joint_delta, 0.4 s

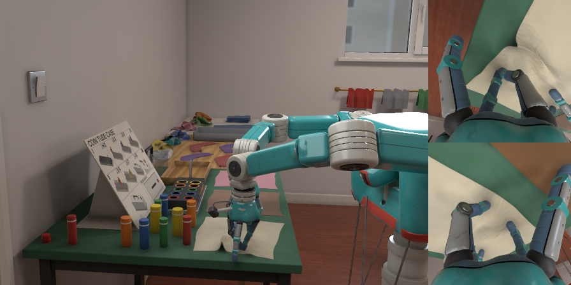R joints 91 27 -79 75 91 -84 -89, 516 -46 14, 0 0 -100, -91 41 0, 43, tips 0 -29 124, 96 0 109, 0 27 123, -92 0 112. L joints 101 39 -101 76 -71 70 28, 551 148 15, -1 -1 -100, 92 -40 -1, 0, tips 0 5 124, 76 0 122, 0 -1 126, -76 0 122. Torso joints 312. Base. Camera 715 1148 481, -8 -98 -19, -100 8 1

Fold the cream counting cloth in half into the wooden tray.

R499499500497502500497460t500505499i501500499m500497499r494500495 L495499497500499498500500t500463461i500500500m500549432r500500500 B500500500
